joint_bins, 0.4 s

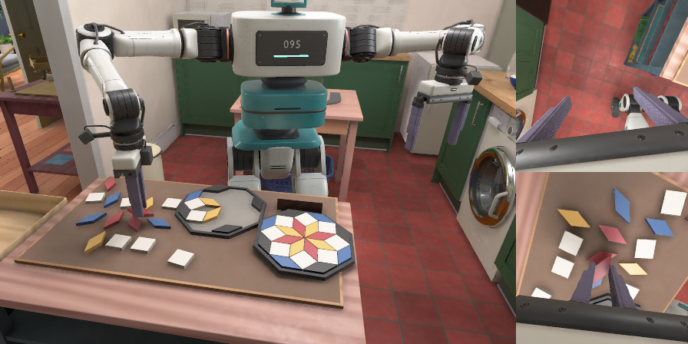R joints 104 69 -118 98 -88 74 -62, 442 -410 56, 0 -1 -100, -100 0 0, 28. L joints 116 81 -108 123 -82 94 -127, 350 360 166, 0 0 -100, 20 -98 0, 128. Torso joints 256. Base. Camera 1180 -199 545, -88 9 -48, 10 100 1

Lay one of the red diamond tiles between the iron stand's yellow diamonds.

128 106 126 168 120 122 138 45 128 128 128 128 128 128 128 255 128 128 128 128
